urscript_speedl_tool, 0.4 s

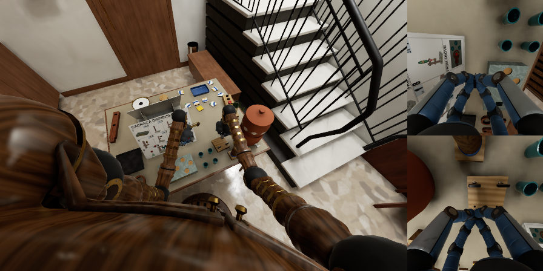R 154 925 550, 0 100 0, -95 0 32, 6, tips 0 -13 178, 13 -2 177, -1 12 178, -13 2 178. L -132 869 461, 0 100 0, 95 0 -32, 6, tips 0 12 178, 13 -2 178, 1 -13 178, -12 1 178. Base. Camera 1018, 0 86 50, 100 0 0

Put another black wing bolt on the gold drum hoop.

speedl(in_tool([0.137, 0.034, -0.123, 0.00, 0.00, 0.00]), a=5) # right
rq_move(255) # right
set_thumb([0.000, 0.000, 0.000]) # right
set_index([0.001, 0.007, 0.002]) # right
set_middle([0.000, 0.000, 0.000]) # right
set_ring([0.000, -0.003, 0.000]) # right
speedl(in_tool([0.000, 0.000, 0.000, 0.00, 0.00, 0.00]), a=5) # left
rq_move(255) # left
set_thumb([0.000, 0.000, 0.000]) # left
set_index([0.000, 0.000, 0.000]) # left
set_middle([-0.003, 0.000, 0.000]) # left
set_ring([0.000, 0.000, 0.000]) # left
set_base([0.000, 0.000, 0.000])
